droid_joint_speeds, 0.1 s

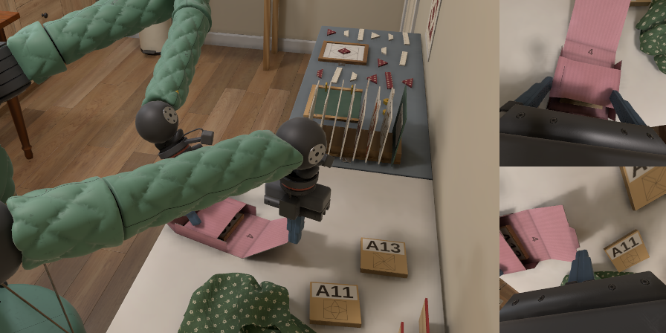R joints 102 11 -101 71 -77 86 -26, 903 94 82, 1 -1 -100, 99 -11 1, 0. L joints 116 49 -118 131 60 -65 85, 691 160 45, 57 -8 -82, -11 -99 2, 108. Torso joints 460. Camera 1096 -619 765, -30 76 -58, 93 37 0

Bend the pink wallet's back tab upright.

[-0.01, -0.10, 0.00, -0.21, -0.03, 0.02, -0.11, 0.73, 0.00, 0.00, 0.00, 0.00, 0.00, 0.00, 0.00, 0.01, 0.000]
